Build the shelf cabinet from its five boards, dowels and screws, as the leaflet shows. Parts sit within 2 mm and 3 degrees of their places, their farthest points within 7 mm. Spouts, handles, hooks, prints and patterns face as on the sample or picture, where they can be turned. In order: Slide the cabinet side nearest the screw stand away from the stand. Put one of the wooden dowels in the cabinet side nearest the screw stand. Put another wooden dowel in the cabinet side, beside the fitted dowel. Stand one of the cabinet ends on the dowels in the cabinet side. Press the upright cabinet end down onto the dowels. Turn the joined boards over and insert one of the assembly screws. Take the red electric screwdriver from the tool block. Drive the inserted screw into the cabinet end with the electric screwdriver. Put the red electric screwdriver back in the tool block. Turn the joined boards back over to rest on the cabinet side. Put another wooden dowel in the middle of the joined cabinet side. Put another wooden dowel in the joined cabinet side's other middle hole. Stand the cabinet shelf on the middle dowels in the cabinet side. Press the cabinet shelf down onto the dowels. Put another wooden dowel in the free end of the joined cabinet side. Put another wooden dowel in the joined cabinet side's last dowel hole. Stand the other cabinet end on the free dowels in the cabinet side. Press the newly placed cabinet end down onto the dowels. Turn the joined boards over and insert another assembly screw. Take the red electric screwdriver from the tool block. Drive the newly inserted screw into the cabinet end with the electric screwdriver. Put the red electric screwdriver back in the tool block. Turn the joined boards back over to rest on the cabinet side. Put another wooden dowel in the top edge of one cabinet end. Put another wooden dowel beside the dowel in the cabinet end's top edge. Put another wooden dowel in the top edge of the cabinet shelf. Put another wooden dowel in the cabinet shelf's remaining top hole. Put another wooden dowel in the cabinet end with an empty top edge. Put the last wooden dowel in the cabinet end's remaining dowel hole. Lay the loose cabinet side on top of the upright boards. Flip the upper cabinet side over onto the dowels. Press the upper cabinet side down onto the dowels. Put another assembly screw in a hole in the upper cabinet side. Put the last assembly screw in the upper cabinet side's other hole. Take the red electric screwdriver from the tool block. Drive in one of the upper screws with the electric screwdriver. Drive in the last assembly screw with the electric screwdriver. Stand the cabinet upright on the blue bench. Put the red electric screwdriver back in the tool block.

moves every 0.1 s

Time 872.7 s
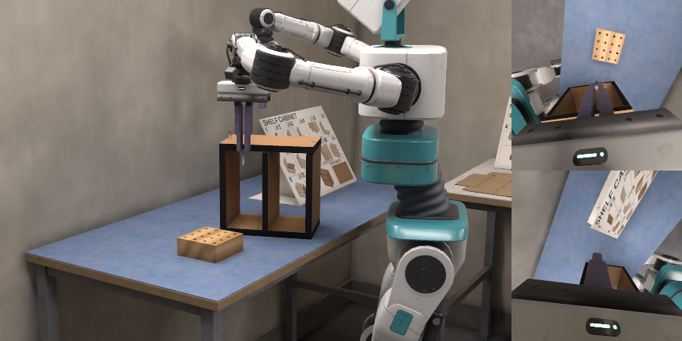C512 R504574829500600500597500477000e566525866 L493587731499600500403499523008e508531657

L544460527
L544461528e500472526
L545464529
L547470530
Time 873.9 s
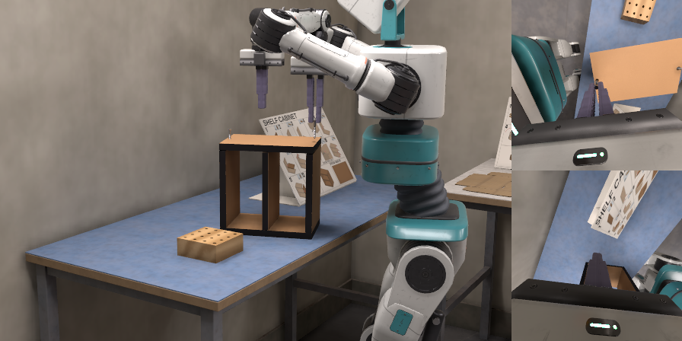C512 R504574829500600500597500477000e566525866 L539575759500600500403500523008e509512690

L499500500
hold
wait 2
L500505500
L500509500
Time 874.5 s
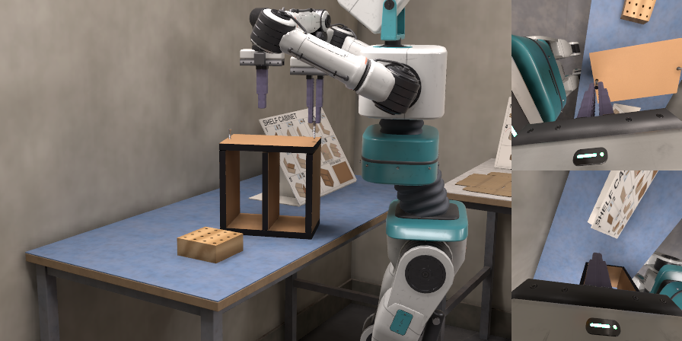C512 R504574829500600500597500477000e566525866 L539575759500600500403500523008e508513690

L500511500
L500511500
L499511500
L500510500
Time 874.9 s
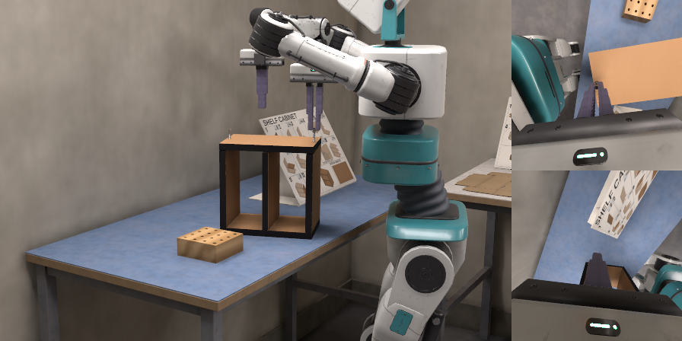C512 R504574829500600500597500477000e566525866 L538581759500600500403500523008e507515690

L500506500
hold
hold
hold
R501500506501505500540 L500500500500500500516
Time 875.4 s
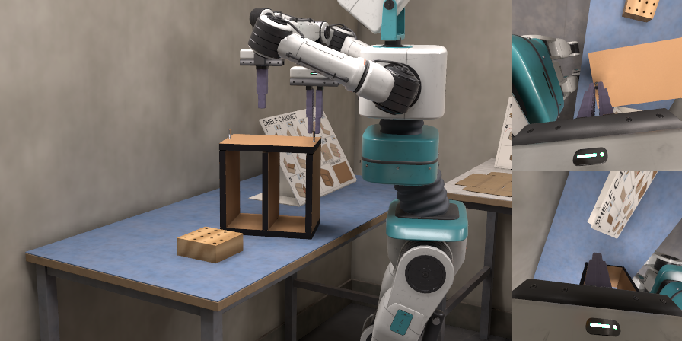C512 R504574829500600500597500477000e566525866 L538582759500600500403500523008e507516690

R502500513502512500540 L500498500
R503500521503520499540 L500492500
R504500526504526499540 L500486500
R504500529505529499540 L500484500
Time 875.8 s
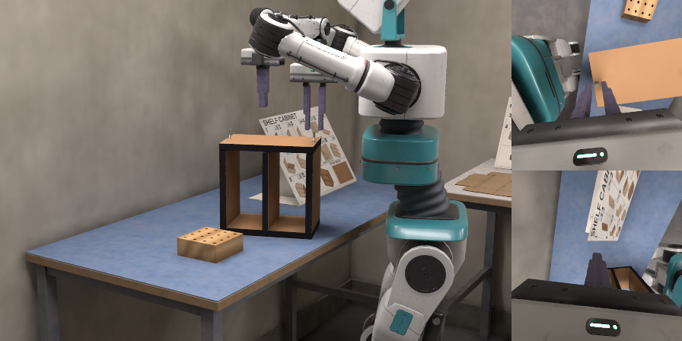C512 R505574836501600504589500455000e569525868 L538580759500600500403500523024e508514690

R505500531505530499540e509498504 L500486500
R505500531505531500540e510497504 L500492500
R505500531505531501540e507497503
R505500531506531501532e507495502
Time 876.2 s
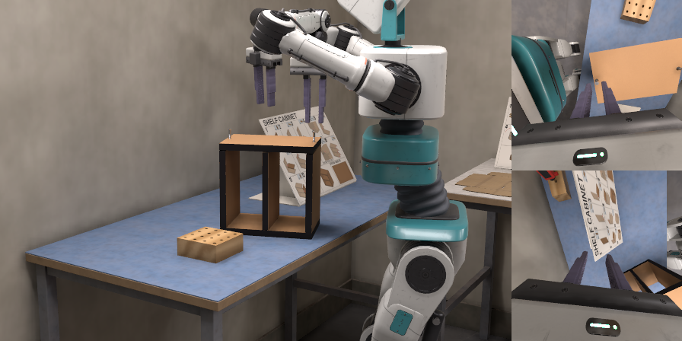C512 R508574851505599510555506416053e573525869 L539575759500600500403500523024e508513690

R505499531506531501500e507492501
R505499531506530501500e506494501 L500500500
R505500531507530502500
R505501531507530502500
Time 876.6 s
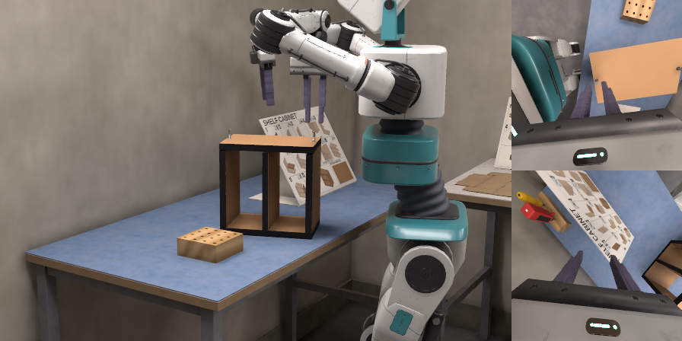C512 R510574865509598516510515402066e575523870 L539575759500600500403500523024e508513690

R505502531507530503500
R505503531508530503500
R505504530508530504500
R505506529508530505500e502499501
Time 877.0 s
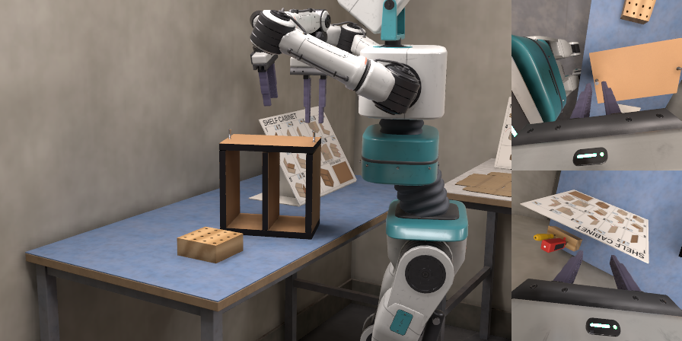C512 R512575878514597521464525410066e577524871 L539575759500600500403500523024e508513690

R505508529509530505500
R504509529509529505500
R504511529509529505500
R505511529509529506500
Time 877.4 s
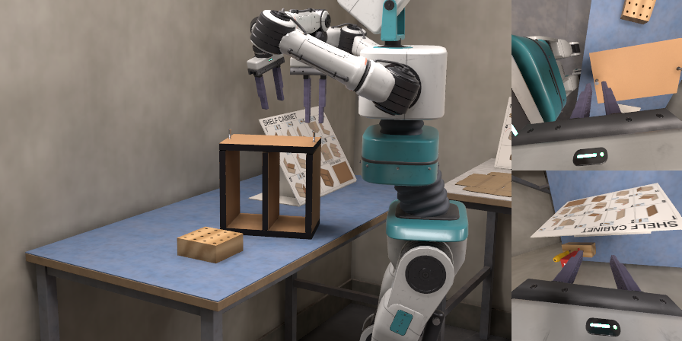C512 R514579891518595527427531440066e577525871 L539575759500600500403500523024e508513690

R505510529510529507500
R504511529510529507500
R504511528510529508500
R504511528511528508500e499503500
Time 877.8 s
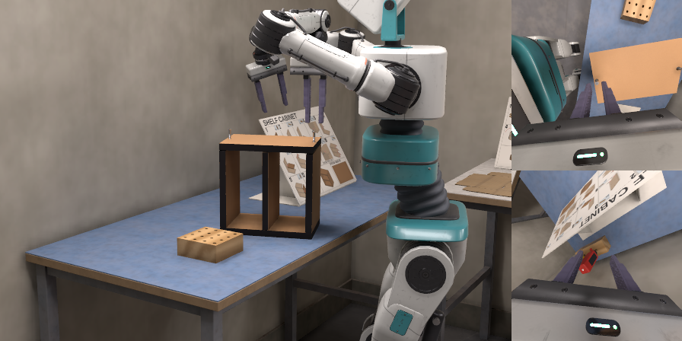C512 R517584904521592532405528483066e576528872 L539575759500600500403500523024e508513690

R504511529511528508500e497502499
R504510529511528509500
R505511528511527509500
R504510527511526508500
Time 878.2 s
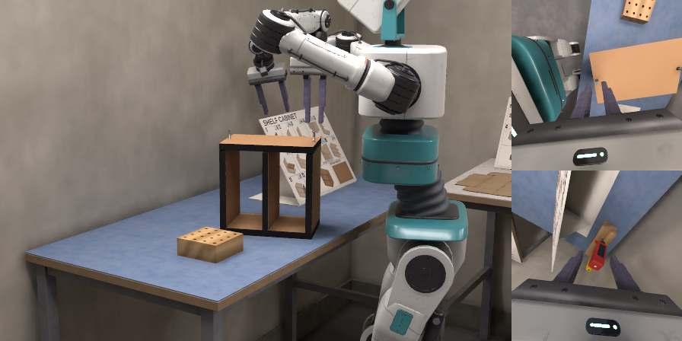C512 R519589917525589538405514529066e574530872 L539575759500600500403500523024e508513690

R504509525510524508500
R503507519508518506500
R502505512506512504500
R500502506503506502500
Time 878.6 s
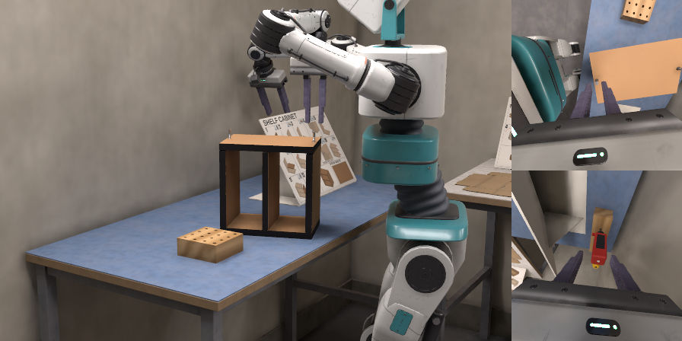C512 R520592926528587541417501556066e571533871 L539575759500600500403500523024e508513690

hold
hold
hold
R501507505 L499500499502495498526
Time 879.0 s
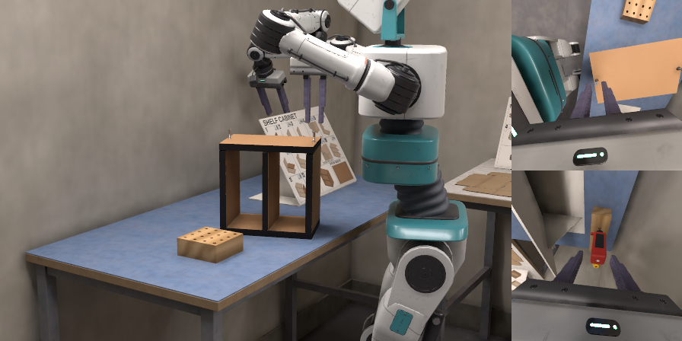C512 R520592926529587541418500557066e571533870 L539575759500600500403500523024e508513690

R502515511 L499500498504489497500
R503521513 L498500496507482495500e499503474
R506524513 L498499495510477493500e500504464
R508525512 L497499494512474492500
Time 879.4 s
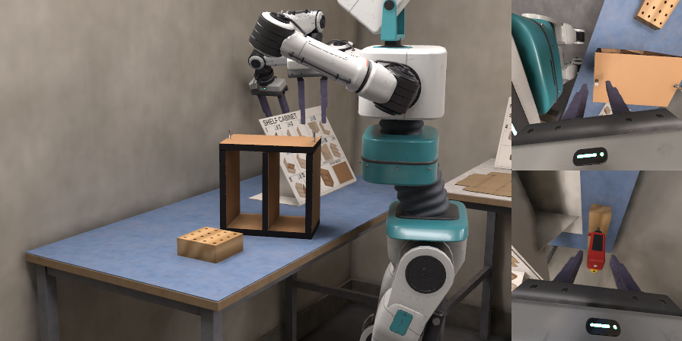C512 R522601931529587540418501557066e570537871 L538575757506599511400506497051e508514679

R508524512 L497499495512472491500
R507522511e501507501 L497499495511472489500
R506518509500500501460 L496499494511473488500
R503510505500500501460 L496499494510474487500
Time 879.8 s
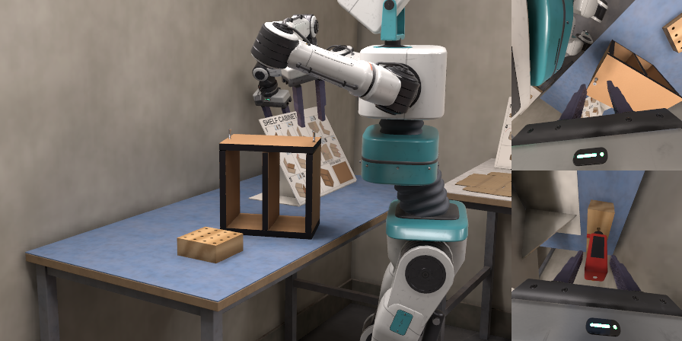C512 R525611936528587541418500557066e570541871 L536575755512594533412525459050e509520660

R501503501500500500460 L497498494510474486500
R500500500500499500460 L497498494510474484500
R499498500501499500490 L496498494509475483500e517517462
R499489500501500500490 L496498493509477482500e521515464
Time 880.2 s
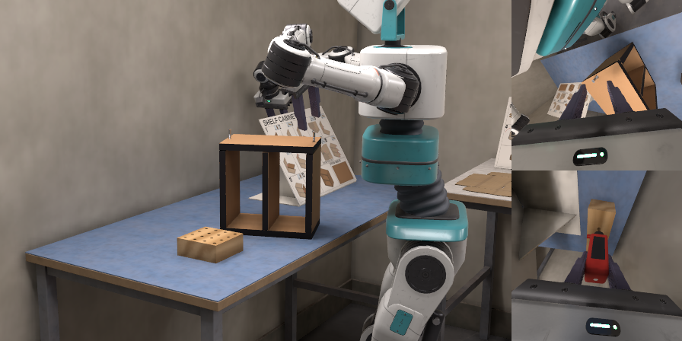C512 R526611936529587541417501556042e571542871 L535574752516584552443551435050e516528643

R499477500500500501490 L496497493509478481500
R499466500500500501500 L497497493508478479500
R499463500 L497497493508479478500
R498463498 L496497493508480477500
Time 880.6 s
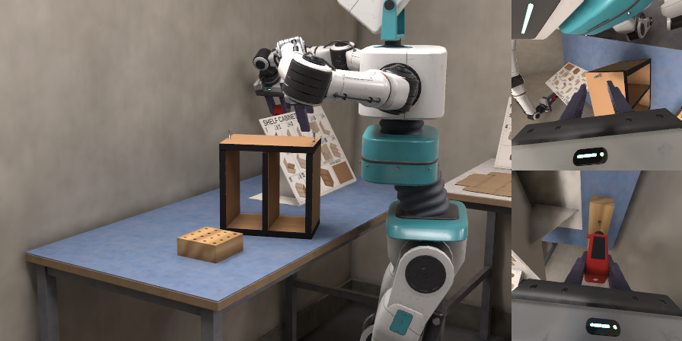C512 R525599936528587541417500556042e571537871 L533572749520570568486571431050e526536629

R497466493 L496497493508482476500
R491474480 L496497492508483475500
R484482468e497488496 L496497492508484474500
R478482457e492486493 L496497492507485473500
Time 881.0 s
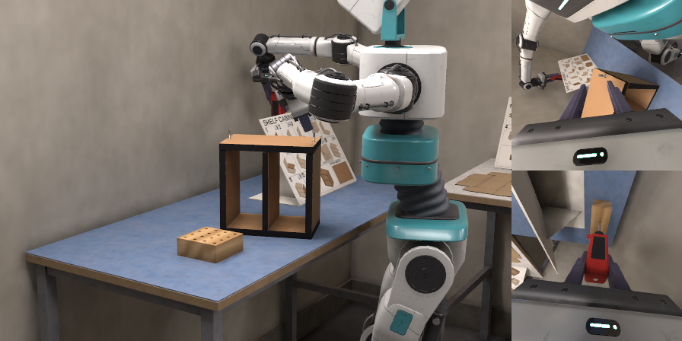C512 R521587928528587541417500556042e571531870 L531571746524552582533575443050e538543619

R475480449e488486490 L496496492507487473500
R473479446e484488487 L496496492507488472500
R473479445e480489484 L496496492507490471500
R473479445e478488481 L495496491507491471500
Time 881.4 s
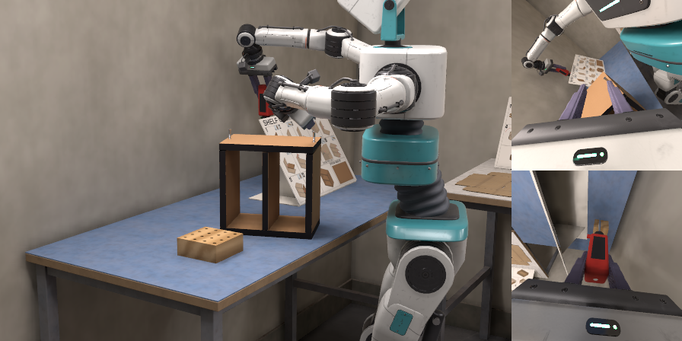C512 R511580908528587541417500556042e564526865 L530570743525535590568560458050e547547614

R475481449e478489479 L496496491506493473500
R483486464 L498498494504496481500
R491492481 L498499498503498489500e503506499
R495495489 L499500500502499493500
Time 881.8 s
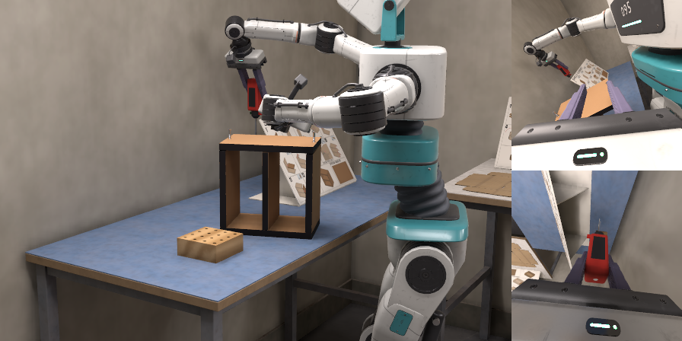C512 R502573889528587541418500557042e557523858 L528568740526517595589534469050e550548613

R495495489 L500500499501499494500
R494495488e495493494 L499500497501499494500
R494495488e495492493 L499501497502499494500e504511500
R494495489e495493492 L499501498502499494500e504514500
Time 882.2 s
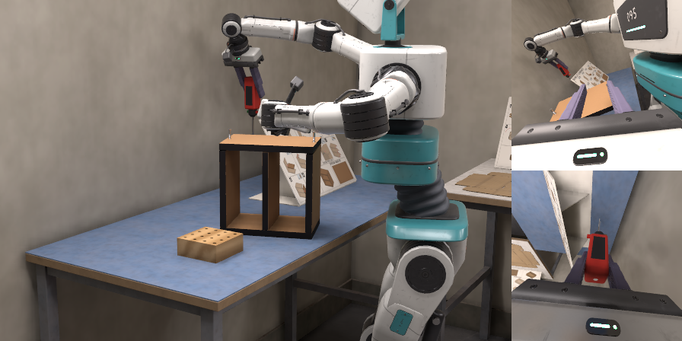C512 R499571884528587541417500556042e555520855 L527568739526513595592526471050e551552612

R495496489e495495492 L498501498502498493500e505514500
R495495488 L498500498502498493500e505512500
R490490479 L494509498502498489500
R481484461499499500500 L486524497504497482500e502528504
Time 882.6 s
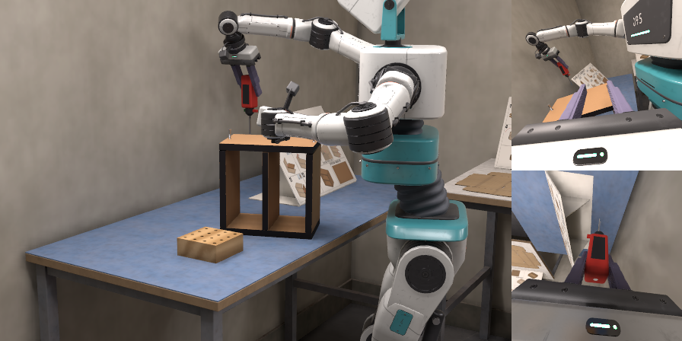C512 R496568878528587541418500557042e551519851 L526570738525508597595515474050e553558613

R477481448496493498500 L479539497504497483500e502548511
R479481446492484496500e485487468 L477551501502499492500e502563519
R486483453488477495500e494484478 L476557505501499498500e503565527
R492487463486474495500e500487489 L476560506e499552530
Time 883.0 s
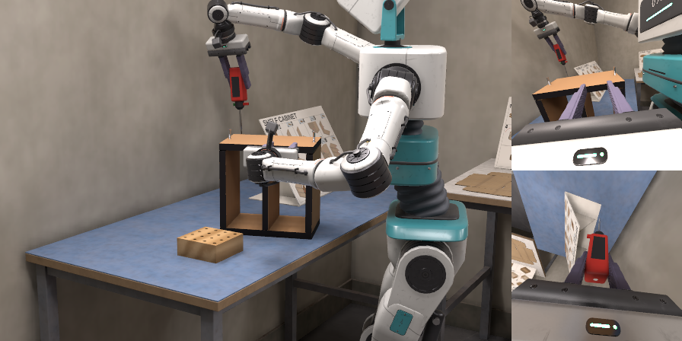C512 R487561855524590536408510537042e544514837 L516591739523499597597500477050e554583621

R496490469485473495500e502492496 L477558506499500500500e493538529
R497492471485473495500e502494497 L478555506
R498492473486473495500e503491495 L481546505
R499491473487472496500e503490496 L487533503
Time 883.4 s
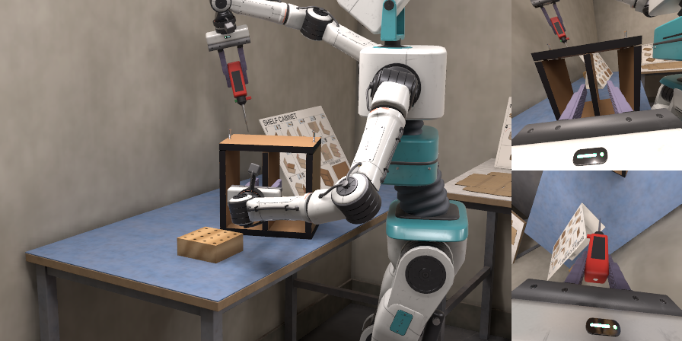C512 R485557842519595524403521492042e545510835 L506615741524499597597500476050e551597634

R499491473487472497500e503494498 L492519501
R499491473487472498500e501497499 L497508501
R498491473487471498500e501498498
R498491473488471499500
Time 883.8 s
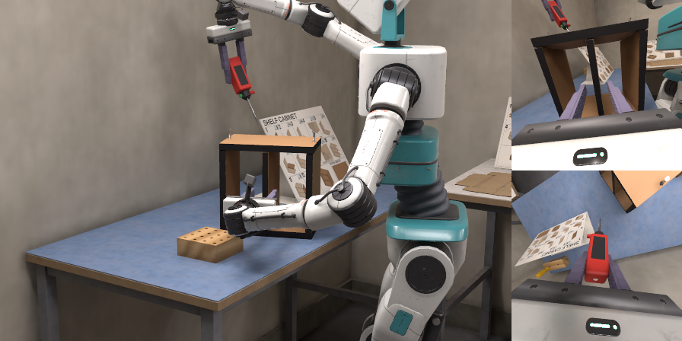C512 R485553830514598512417518447042e546508835 L504620742523499597597500477050e549599637

R498491472488471501500
R498491472488471502500
R498491473489471502500
R499491473490471503500
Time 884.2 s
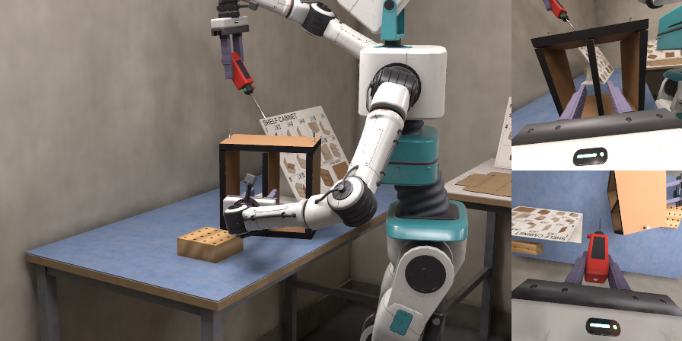C512 R483550818508600500449504414042e546508835 L504620742523500597597500477050e549599637

R499491472490471505500e502498502
R498491473490471505500e502499500
R498490473491471506500e500500499
R498491472491472507500e500501501
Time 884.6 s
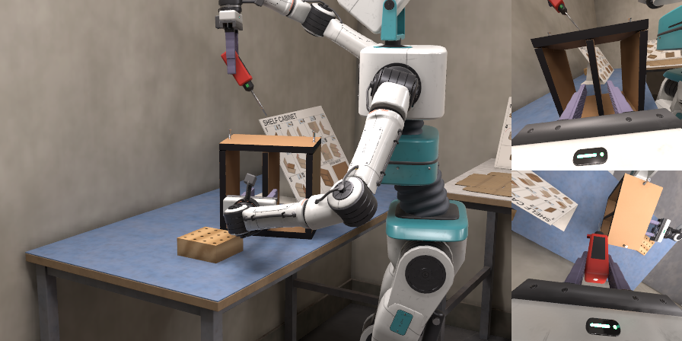C512 R483546806503599488492488401042e547508835 L504620742523500597597500477050e549599637

R498490473491472508500e500502501
R498490473492471509500e499503500
R498490472493471510500e499502500
R498490472493472511500e499502501
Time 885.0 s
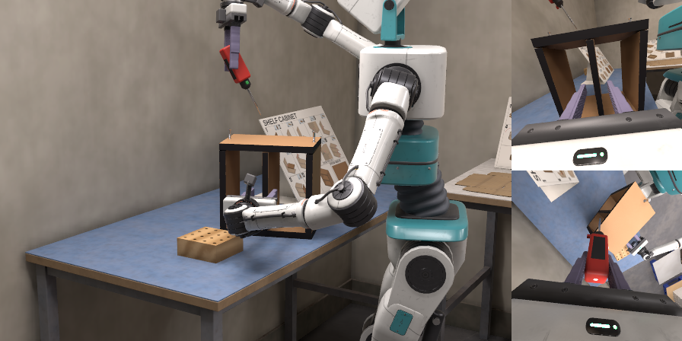C512 R481542793497597476537479410042e546509836 L504620742523500597597500477050e549599637

R498490473493472512500e499503501
R498490474494472512500 L500500500
R498490473494473513500
R498489472494473514500
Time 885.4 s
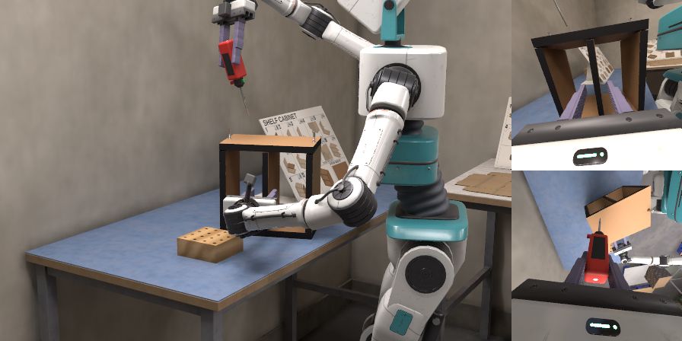C512 R480538783492594466571481432042e545511836 L504620742523500597597500477050e549599637

R499490474494474515500
R499491476495475514500
R499491480496480511500e498502497
R499493485497486508500e499501498
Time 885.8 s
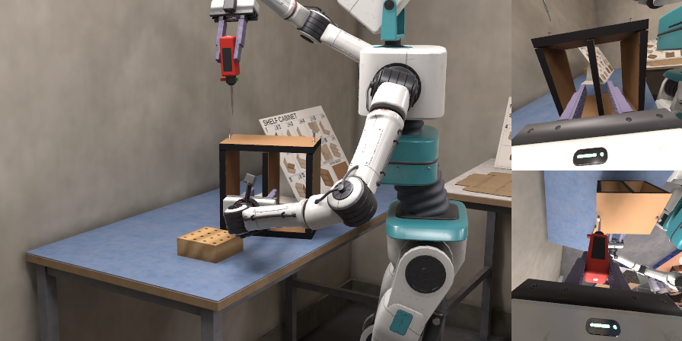C512 R480534770488588453595496469042e544513835 L504620742523500597597500477050e549599637

R500496492498491505500e499501499
R501498497
hold
hold
